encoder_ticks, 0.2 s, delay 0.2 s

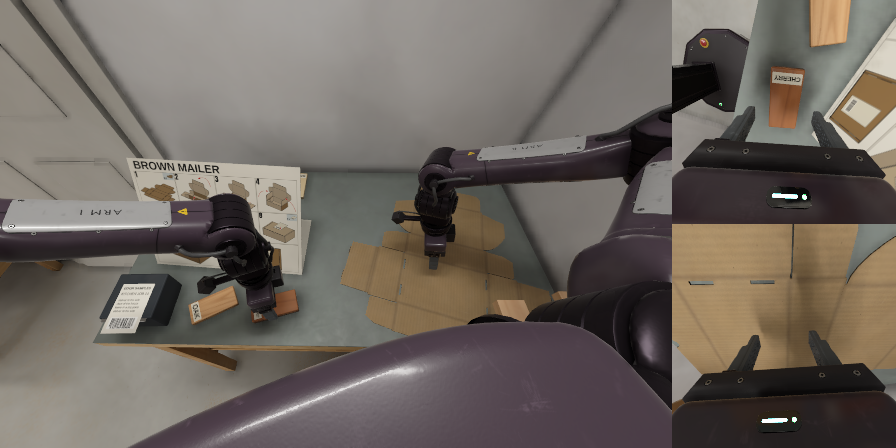R joints 100 66 -131 108 -72 -10 73, 354 -396 53, -14 -21 -97, 84 -54 -1, 70. L joints 97 18 -118 111 -63 -3 -94, 373 47 85, 0 0 -100, 100 -8 0, 82. Torso joints 751. Base. Head -20 54. Camera 123 -27 672, 54 -20 -81, -34 -94 0
3181,2797,558,3272,1229,1938,2879,70,3155,2256,701,3308,1329,2019,973,82,751,0,0,2048,1819,2666

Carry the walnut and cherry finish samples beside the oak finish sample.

3149,2860,587,3168,1227,1937,2772,70,3154,2257,700,3307,1331,2018,970,82,752,0,0,2048,1819,2666
